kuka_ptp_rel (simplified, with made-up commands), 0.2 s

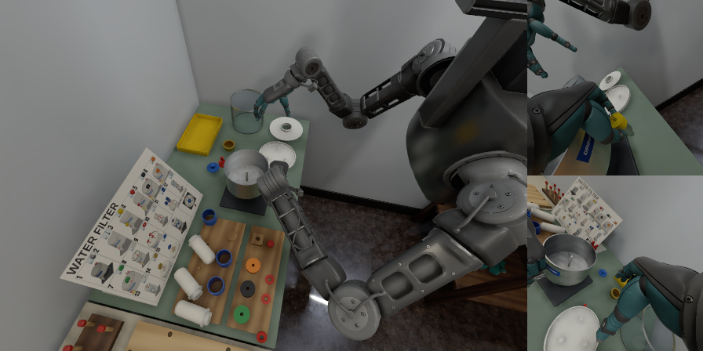R joints 21 13 -11 123 23 -102 3, 507 -172 1033, 0 0 -100, 94 35 0, 96, tips 15 -12 123, 21 106 124, 4 106 125, -13 107 122. L joints 41 37 -60 103 82 -60 -44, 440 23 895, 0 -13 -99, 2 99 -13, 18, tips 15 -25 124, 15 -72 125, 6 -43 74, -10 -40 66. Torso joints 392. Base. Camera 434 517 1638, 8 -56 -82, -98 -19 3

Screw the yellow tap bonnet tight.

L: PTP_REL {A1 0.42, A2 -0.40, A3 -0.12, A4 -0.78, A5 1.21, A6 -0.98, A7 -1.97}
L: GRIP(14.6)
L: SET_thumb({thumb_x 0.1, thumb_y -1.3, thumb_z 0.0})
L: SET_index({index_x 0.0, index_y 2.3, index_z 0.0})
